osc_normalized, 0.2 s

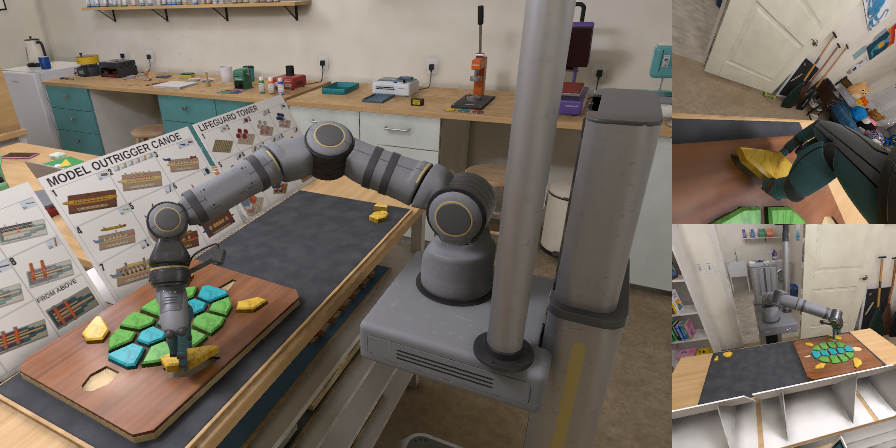R 394 374 58, 0 0 -100, -58 81 0, 21, tips 13 16 104, 13 62 106, 6 38 52. Base. Camera -137 804 589, 44 -78 -44, -88 -47 -4

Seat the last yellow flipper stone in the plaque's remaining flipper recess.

[0.005, -0.001, -0.031, 0.000, 0.000, 0.000, 0.87, 0.000, 0.000, 0.000, 0.000, 0.000, 0.000, 0.000, 0.000, 0.000, 0.000, 0.000, 0.000]
